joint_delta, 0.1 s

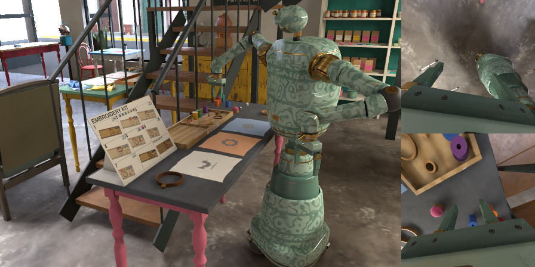R joints 57 115 -88 100 118 -64 -29, 190 -641 944, 0 -1 -100, 48 -88 1, 50. L joints -43 76 20 132 89 -90 64, 259 402 891, 0 0 -100, 0 -100 0, 110. Torso joints 369. Base. Camera 1123 1454 1520, -34 -88 -35, -93 37 -2

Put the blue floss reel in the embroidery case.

R505539455482528531461502 B500500500
